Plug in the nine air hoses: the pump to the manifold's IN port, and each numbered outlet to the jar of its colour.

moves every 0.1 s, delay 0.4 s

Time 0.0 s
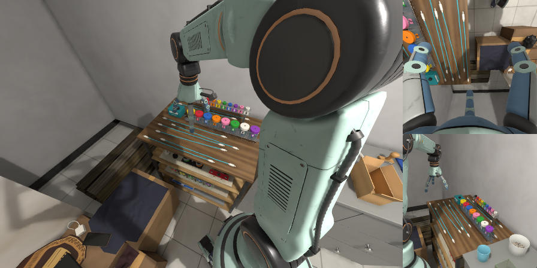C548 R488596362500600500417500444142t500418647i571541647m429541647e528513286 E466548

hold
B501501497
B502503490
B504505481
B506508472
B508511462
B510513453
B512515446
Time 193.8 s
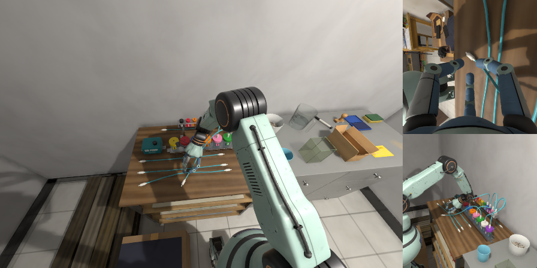C550 R479675330465571439535570562019t500482646i515509645m485509645e521561320 E494550

R498513496
R499508498
Ri502502501m498502501
Ri503503502
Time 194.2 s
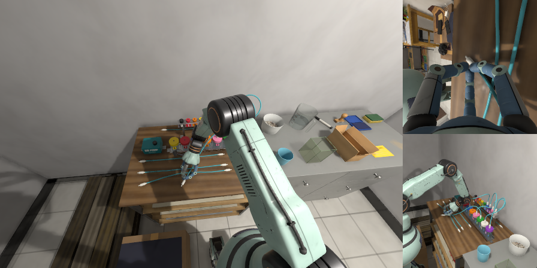C550 R476685325468570436532572562012t500484645i511506645m489506645e518568322 E494550

Ri503504502m497504502
Ri503505502m497505502
Rt500504500i489496497m511496497
Ri478490485m522489485
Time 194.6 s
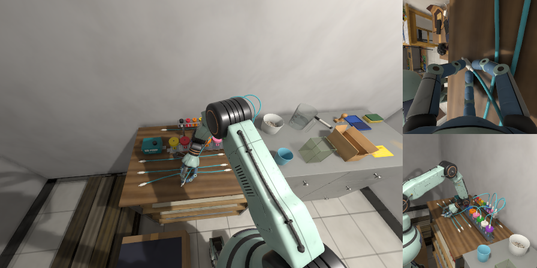C550 R476686325468570436532571562015t500483646i513506645m487506645e517569322 E494550

R499502499i480490486m520490486
Rt500502500i483495489m516495489
Rt500504499i484499491m515498491
Rt500507499i484499492
R500501500500499500500t500509498
hold
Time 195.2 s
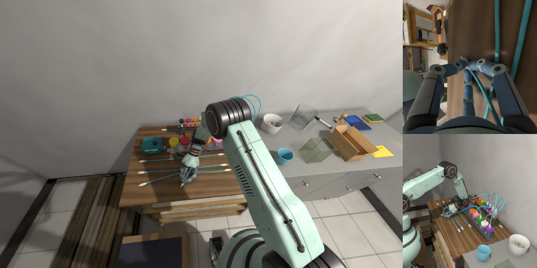C550 R476686324468570436532572562007t500484647i509500642m491500642e517569322 E494550

hold
R500501500t500500498
Rt500500497
Rt500500496
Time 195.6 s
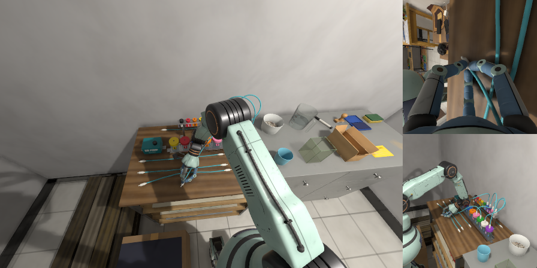C550 R476686324468569435532572562006t500487648i509502643m491502643e517570322 E494550

Rt500502497
Rt500503498
R500499500t500504501
R500493501
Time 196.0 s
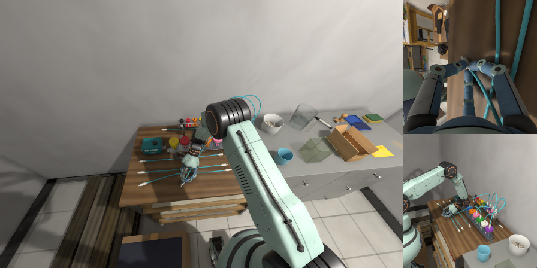C550 R476687324468570436532572562007t500485645i509502643m490502643e517570322 E494550

R501485503502500499500
R501479505506500495500t500499502
R500475508510500491500
R498473516513500487500
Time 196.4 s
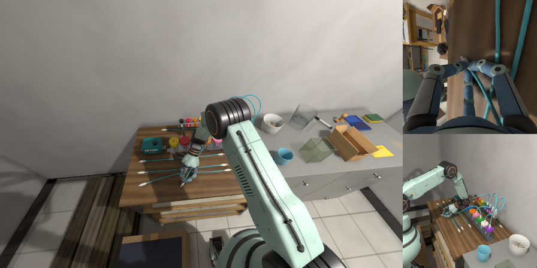C550 R476684324468570436532571562005t500487646i509502643m490502643e517569322 E494550

R498473525515501484500
R498470534515504484500t500501499
R499467540513506485500t500502498
R500466542512507486500
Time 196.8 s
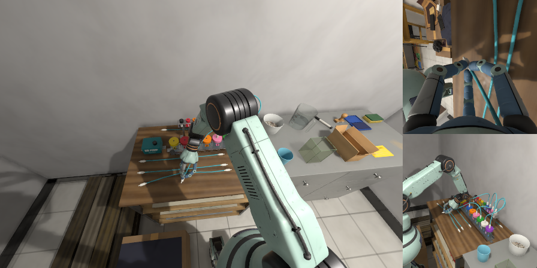C550 R476674331480584449542554573006t500486648i509501643m490502643e517556315 E494550

R501466543512508487500
R501466544512508487500
R502466544513508486500
R504467544514509485500
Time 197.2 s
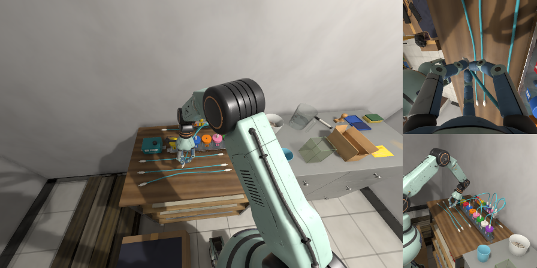C550 R476661346494594466556531576006t500486647i509501643m490502643e515548309 E494550

R506467544515509485500
R508469543516509485500
R510470543516509485500
R513470543517510484500
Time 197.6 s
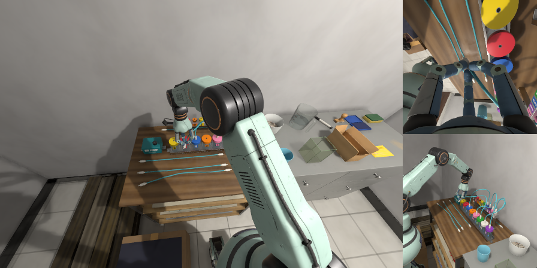C550 R478646367511598484570503571006t500486647i509501643m490502643e513549309 E494550

R518472541518510484500
R524474539517510485500
R528478535515509487500
R529488529513509489500
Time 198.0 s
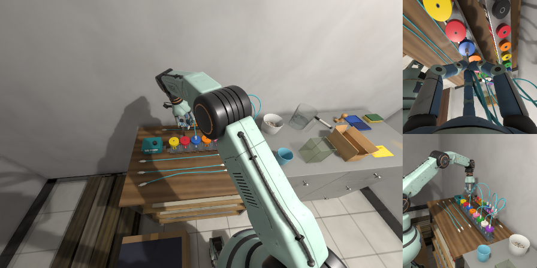C550 R484630389535593508577467555006t500486647i509501643m490502643e509556311 E494550

R528500522511508491500
R522514514507505494500
R516523507504502496500
R511526503502501498500
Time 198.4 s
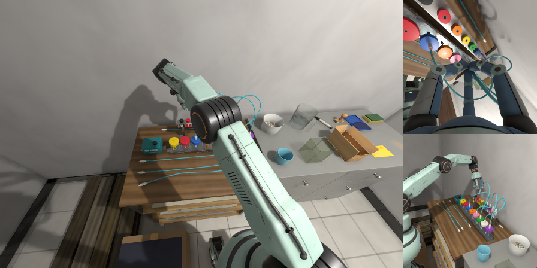C550 R495622402551584519576446536006t500486647i509501643m490502643e508565316 E494550

R507524501
R505518501
R503512500
R502507500
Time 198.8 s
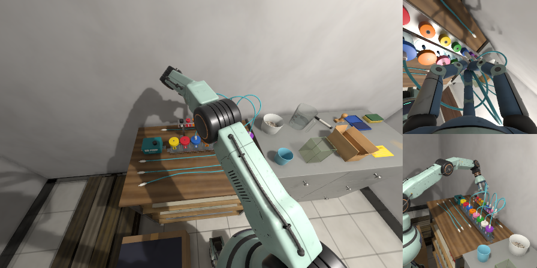C550 R503630406557579522574438527006t500486647i509501643m490502643e510568318 E494550

hold
R500500500
hold
hold
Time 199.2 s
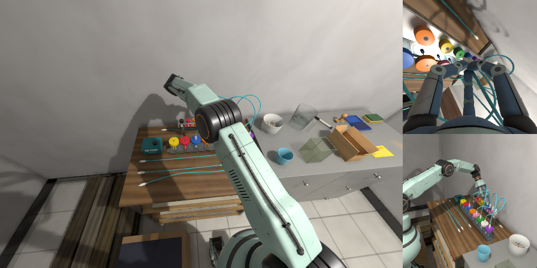C550 R504636407557579522574438527006t500486647i509501643m490502643e510568318 E494550

R501502500499500502500
R502504500498500504500
R503504500497500504500
R503504500497500504500
R502504500
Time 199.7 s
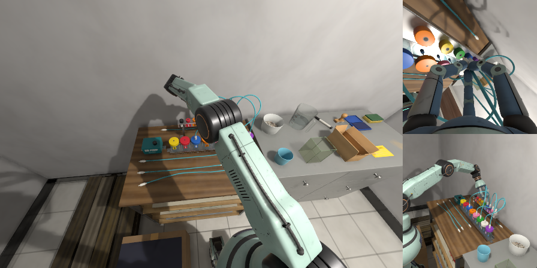C550 R505637407556580522575439528006t500486647i509501643m490502643e511568319 E494550

R502503500
R502502499
R503502499
R503502499
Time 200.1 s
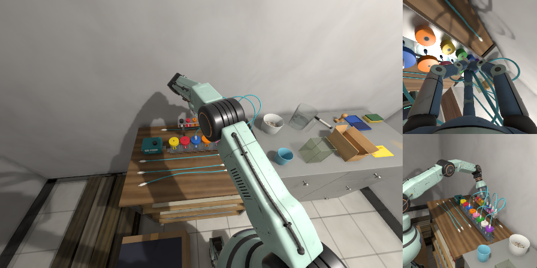C550 R506638407552583519578444530006t500486647i509501643m490502643e512568319 E494550

R502502500
R500502500
R499503500
R499504500
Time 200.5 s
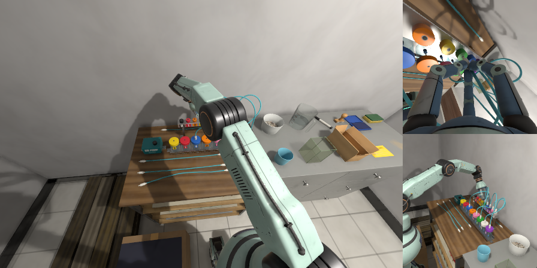C550 R507640406552583519578444530006t500486647i509501643m490502643e513567319 E494550

R500505500
hold
hold
Rt500501501
